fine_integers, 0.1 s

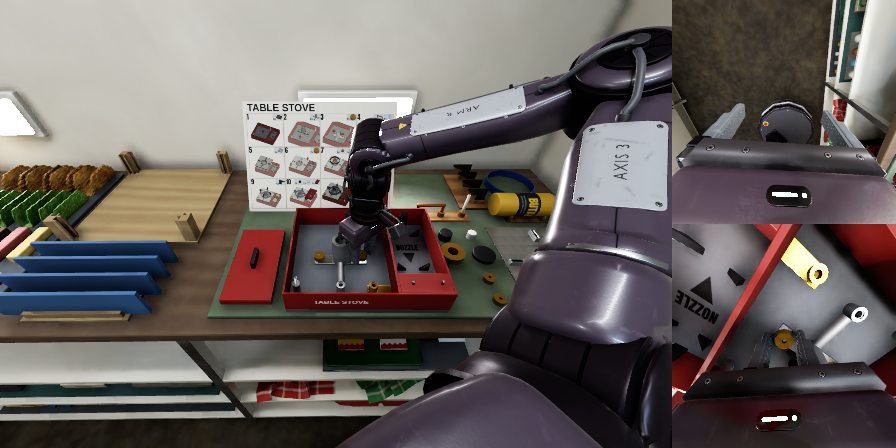R 425 -345 47, 0 0 -100, -11 99 0, 34. L 354 448 162, 0 0 -100, 71 -71 0, 110. Base. Head -36 43. Camera 121 -48 537, 59 -43 -68, -59 -81 0
42530,-34486,4675,-1777,31354,-28,3359,35383,44786,16232,-28989,-12039,58,11000,0,0,0,-6267,7506

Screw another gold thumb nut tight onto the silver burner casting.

42521,-34462,4673,-1933,31310,5,3899,35382,44812,16212,-28988,-12038,39,11000,20,5,-2,-6266,7512
